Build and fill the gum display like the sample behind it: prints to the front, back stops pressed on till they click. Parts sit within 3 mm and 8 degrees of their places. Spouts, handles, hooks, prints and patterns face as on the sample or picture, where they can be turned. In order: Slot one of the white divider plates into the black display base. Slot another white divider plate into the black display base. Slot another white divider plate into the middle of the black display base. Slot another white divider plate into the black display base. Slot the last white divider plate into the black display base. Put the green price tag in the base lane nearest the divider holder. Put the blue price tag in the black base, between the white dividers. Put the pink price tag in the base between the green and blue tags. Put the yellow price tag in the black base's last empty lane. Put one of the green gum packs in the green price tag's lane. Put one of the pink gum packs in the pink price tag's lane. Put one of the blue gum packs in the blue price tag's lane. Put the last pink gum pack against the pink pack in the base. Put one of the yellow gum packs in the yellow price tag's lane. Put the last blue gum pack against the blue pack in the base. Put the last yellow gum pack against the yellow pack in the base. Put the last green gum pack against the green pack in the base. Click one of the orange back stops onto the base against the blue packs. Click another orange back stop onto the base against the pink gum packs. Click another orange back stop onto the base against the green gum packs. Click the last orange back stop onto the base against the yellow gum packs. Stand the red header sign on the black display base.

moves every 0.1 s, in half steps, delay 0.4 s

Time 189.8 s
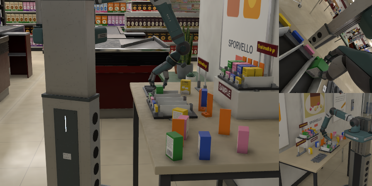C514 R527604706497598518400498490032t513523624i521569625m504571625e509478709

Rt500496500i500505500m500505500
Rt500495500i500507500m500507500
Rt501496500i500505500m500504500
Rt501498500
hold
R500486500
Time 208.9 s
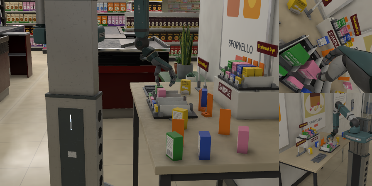C514 R537594685502595468600500505045t515517625i521576626m504577625e493457702

R542500477504506498500
R519500489
R507498497501502498500
R500500500
hold
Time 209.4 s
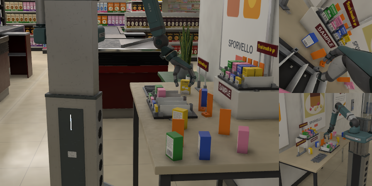C514 R559594674499597475600499493045t515517625i521576626m504577625e495463700

hold
hold
B505500500
B517500501
B533500503
B547500506
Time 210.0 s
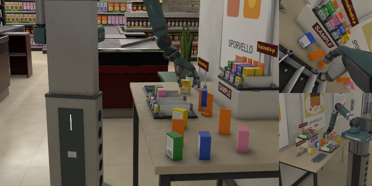C514 R559594674499597476600499492045t515517625i521576626m504577625e496463699

B554501508
B555501507
B549501505
B537501502
B522500501
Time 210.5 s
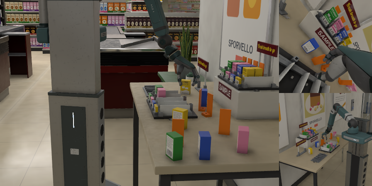C514 R562594689499597476600499492045t515517625i521576626m504577625e499463718

hold
hold
hold
hold
hold
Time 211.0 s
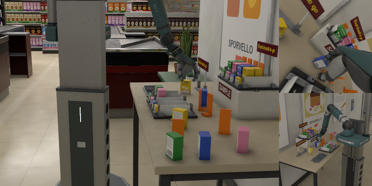C514 R566594711500597475600499494045t515517625i521576626m504577625e502463735

hold
hold
R514500493503502499500i500501500
R533500483503504499500
R550502471506508499500
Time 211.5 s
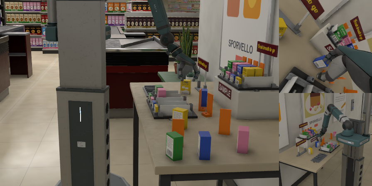C514 R566594710500597476600499494045t515517625i521576626m504577625e502463735

R562504462506510499500
R564510461506510499500
R562516464506510499500
R543522476504508498500
R523522487
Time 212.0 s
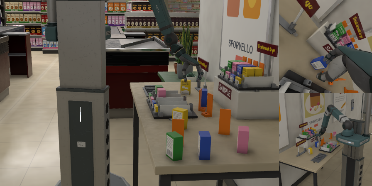C514 R576595704499598479599499488045t515517625i521577626m504577625e504468733

R511514495501502498500
R503504499
hold
hold
R498500499
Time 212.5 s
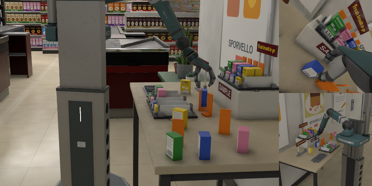C514 R585599699498598483599499483045t515517625i521577626m504577625e507478731

hold
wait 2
R500516500497498501500
R500530500497496501500
R499534502
R499530502
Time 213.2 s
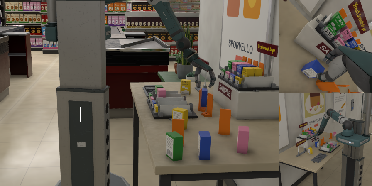C514 R585600699499598483598498482045t515517625i521577626m504577625e507478730

R500518500
hold
R500500500
hold
Rt500505500i500494500m500496500
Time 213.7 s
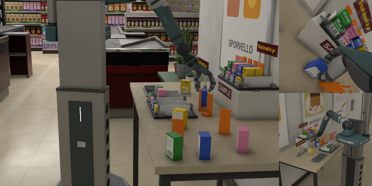C514 R585607699498598481599499484045t515517625i521577626m504577625e508485730

hold
Rt500505500i500494500m500496501
Rt500505500i500494500m500496501
Rt500504500i500494500m500495500
Rt500499500i500499500m500494500
Rt500502499i500497499m500499499
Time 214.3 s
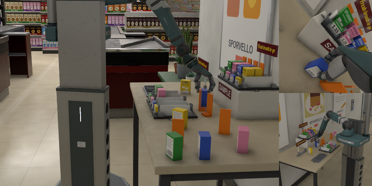C514 R585607699499598481599498484036t515521625i521572626m504573625e508485730

Rt500507498i500495498m500499499
Rt501512498i500493498m500499499
Rt501510498m500498499
hold
Rm500497499
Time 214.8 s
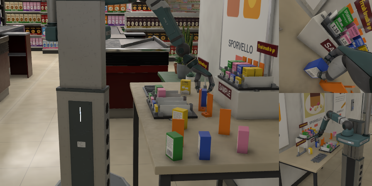C514 R585607699498598481599499484033t515522624i521569625m504570625e508485730

R500496500
R500476500
R498454499502502501500
R493434500512514503500
R489428502524528504500
R484442502536544507500
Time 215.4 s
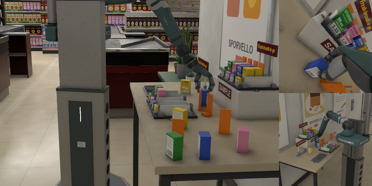C514 R585606699498598481599499484032t515522624i521569625m504570625e508483730

R480464501543556512500
R478480500543562514500
R476486501541564515500
R474488502538566515500
R473490504535568516500
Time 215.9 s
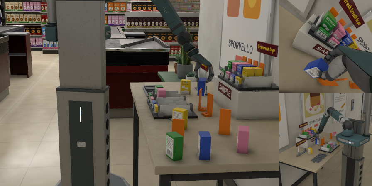C514 R582591700492599507589511456032t515522624i521569625m504570625e504471730

R473492504531570518500
R472494506530570520500
R474496507526570522500
R473496508522570524500
R471496507519570525500
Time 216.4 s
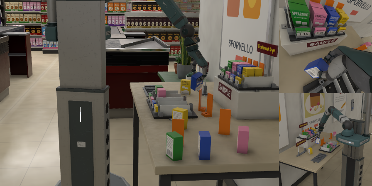C514 R576588702493591542552539424032t515522624i521569625m504570625e502470728

R473496508514570526500
R471498512512570529500
R472498513508570532500
R474496514504570534500
R474496514500568536500
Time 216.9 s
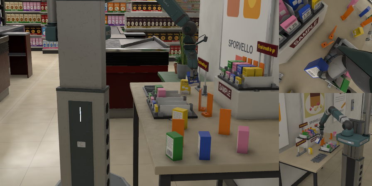C514 R569586705512580560482561423032t515523624i521569625m504570625e502471727

R474496514496568538500
R474496514492566538500
R476496515488564540500
R476498515484562542500
R478498514481558543500
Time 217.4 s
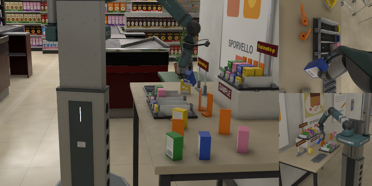C514 R562586708522584550423547456032t515523624i521569625m504570625e504475728

R479498513480552542500
R483498511482540534500
R487500508486528524500
R494500506491514513500
hold
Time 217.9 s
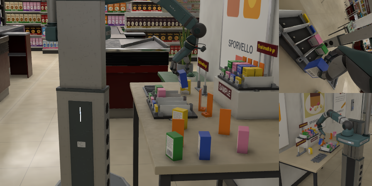C514 R555585711510596526400509502032t515522624i521569625m504570625e508485730

hold
hold
B497500502
B489500505
B477500509
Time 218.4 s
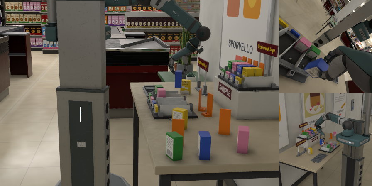C514 R553585712501598518401498515032t515522624i521569625m504570625e509490731

B465500512
B455499516
B447499520
B440499522
B435499523
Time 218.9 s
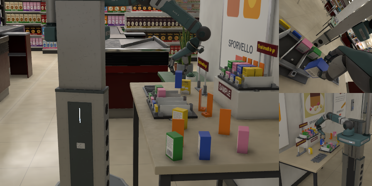C514 R553585707501598518401499512032t515522624i521569625m504570625e509490724

B434499525
B434498526
B437498525
B442499522
R500500500500500500500 B449499517
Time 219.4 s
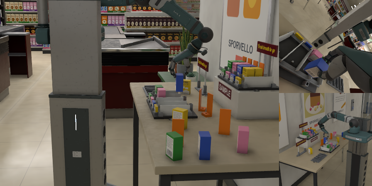C514 R552585683499598519400499503032t515522624i521569625m504570625e506490699

B458499516
R499498502 B469500512
B481500506
hold
hold
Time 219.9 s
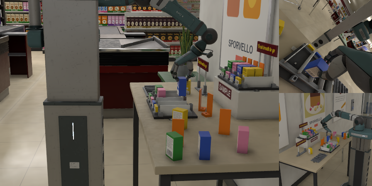C514 R553585666498598519400499496032t515522624i521569625m504570625e506490677

R497498505 B500500500
R483500508
R466500511
R447498522498498499500
R428498532
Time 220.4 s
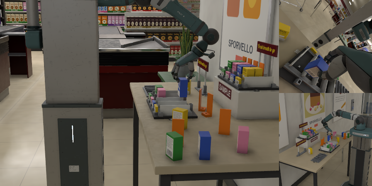C514 R552585663498598518400499495032t515522624i521569625m504570625e506489673

R422504530498498499500
R428510524
R452518518499498502500
R476522511
R491516503
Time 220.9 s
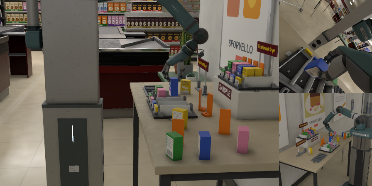C514 R536586669499599517400500494032t515522624i521569625m504570625e503473675

R498506499
hold
hold
hold
hold
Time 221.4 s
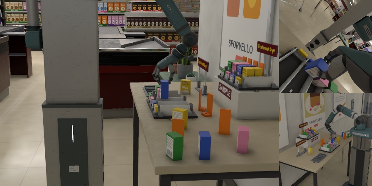C514 R531590671498599517400499493032t515522624i521569625m504570625e502471676

hold
R499510497501500498500
R499522497
R501534498
R500540500
R497542501
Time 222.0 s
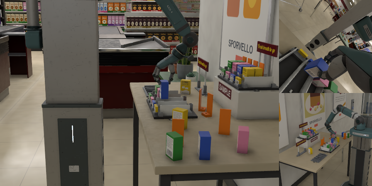C514 R531591671498599517400499493032t515522624i521569625m504570625e502472676

R496540499
R494534498
R496524499
R497512501
hold
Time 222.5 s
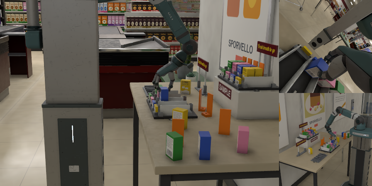C514 R531601670498599517400499493032t515522624i521569625m504570625e505480676

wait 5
R500502500t501505500i499497500m500499500
Rt501500500i500499500m500499500
Rt500498500i500502500m500502500
Rt500496500i500504500m500505500
Rt500496500i500505500m500505500
Rm500504500
